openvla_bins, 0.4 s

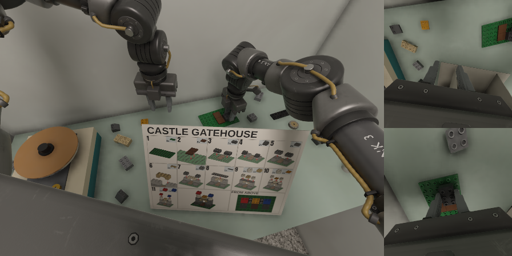R 162 -56 768, 0 57 82, 37 76 -53, 30. L -99 -68 574, 0 57 82, 100 7 -5, 42. Base. Camera 627, 0 -57 -82

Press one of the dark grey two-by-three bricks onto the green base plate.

128 129 129 128 128 128 2 128 128 128 128 128 128 98 128 128 128
